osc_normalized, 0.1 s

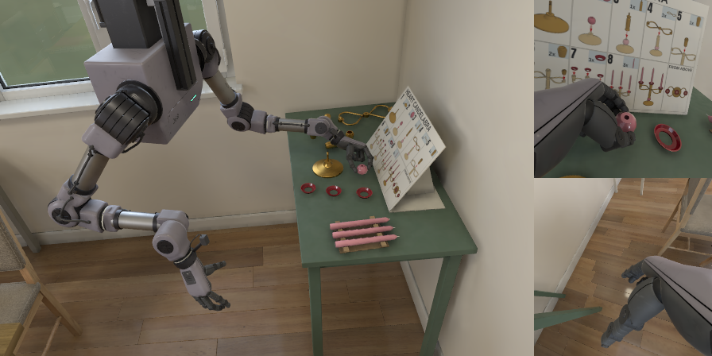R 242 -297 70, 36 55 -75, 26 -84 -48, 96, tips 15 -12 123, 26 105 124, 5 106 125, -16 106 122, -40 102 103. L 571 339 47, 34 -63 -70, -88 -48 0, 34, tips 15 -21 124, 23 -70 125, 5 -71 125, -11 -40 61, -27 -38 55. Base. Camera 661 -943 1033, -28 73 -62, 96 27 -10

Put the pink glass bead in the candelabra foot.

[0.000, 0.000, 0.000, 0.000, 0.000, 0.000, -1.00, 0.000, 0.000, 0.000, 0.000, 0.000, 0.000, 0.000, 0.000, 0.000, 0.000, 0.000, 0.000, 0.000, 0.000, 0.000, -0.025, 0.016, 0.042, 0.004, 0.010, 0.078, 0.60, 0.000, 0.000, 0.000, 0.000, 0.000, 0.000, 0.000, 0.000, 0.000, 0.000, 0.000, 0.000, 0.000, 0.000, 0.000, 0.000, 0.000, 0.000]
